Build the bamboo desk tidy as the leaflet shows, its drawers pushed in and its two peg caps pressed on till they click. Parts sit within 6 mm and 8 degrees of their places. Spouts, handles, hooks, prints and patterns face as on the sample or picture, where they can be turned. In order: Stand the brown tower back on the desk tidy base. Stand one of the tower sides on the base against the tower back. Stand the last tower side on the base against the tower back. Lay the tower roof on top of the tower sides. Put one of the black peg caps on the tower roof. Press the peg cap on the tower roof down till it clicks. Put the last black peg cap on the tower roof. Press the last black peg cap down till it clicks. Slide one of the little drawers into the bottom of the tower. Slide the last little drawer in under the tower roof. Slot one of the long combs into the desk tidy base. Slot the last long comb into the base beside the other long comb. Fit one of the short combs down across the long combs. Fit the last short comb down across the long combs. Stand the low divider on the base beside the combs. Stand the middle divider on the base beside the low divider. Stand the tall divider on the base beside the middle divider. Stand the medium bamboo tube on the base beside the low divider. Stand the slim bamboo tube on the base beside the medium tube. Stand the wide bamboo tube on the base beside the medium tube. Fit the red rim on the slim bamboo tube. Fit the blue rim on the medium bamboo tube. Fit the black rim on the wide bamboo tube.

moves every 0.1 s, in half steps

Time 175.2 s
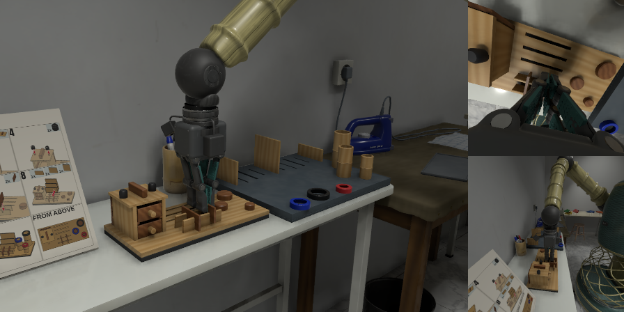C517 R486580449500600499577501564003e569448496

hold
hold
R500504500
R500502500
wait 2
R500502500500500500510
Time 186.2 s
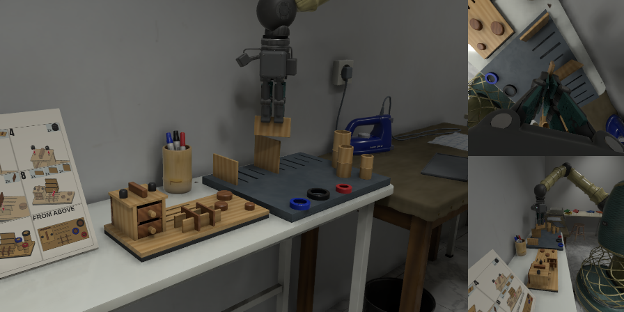C517 R523553510501600500521500598004e629442536

R439516416498464502500e420512480
R439518416500462500500e420516480
R437518417500462500500e420518478
R437518417498464500500e419520474
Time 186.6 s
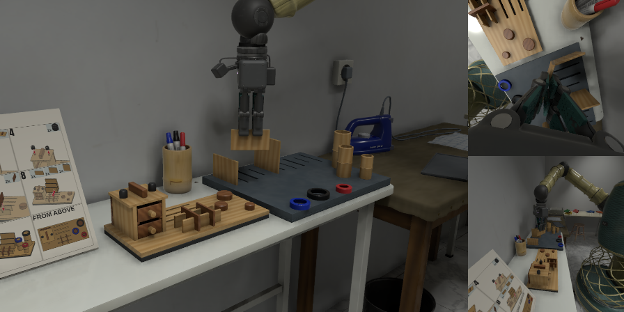C517 R509557492501600500492500600004e611445531

R439518416498464502500e421520472
R439518416500464502500e422524469
R439518416500464502500e422526467
R437518417498464500500e424528463
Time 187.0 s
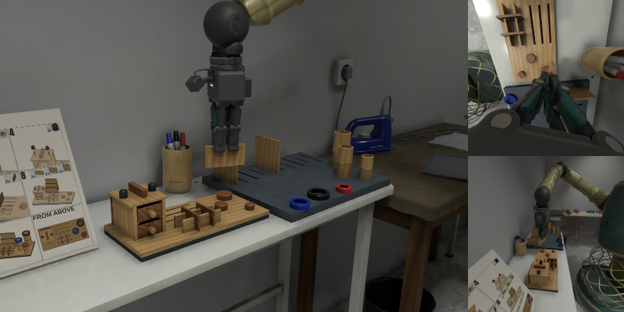C517 R496560473501600500466500594004e594450524

R437518417498464500500e423530461
R439520416500464502500e425534459
R441522420500464502500e429534458
R452536435498470502500e438538465
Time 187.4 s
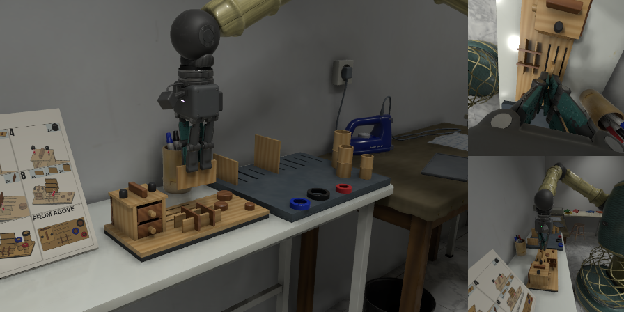C517 R483565456501600500442500581004e577457515

R463546453498478502500e449538473
R480546477e468532487
R495534491500496500500
R502516498
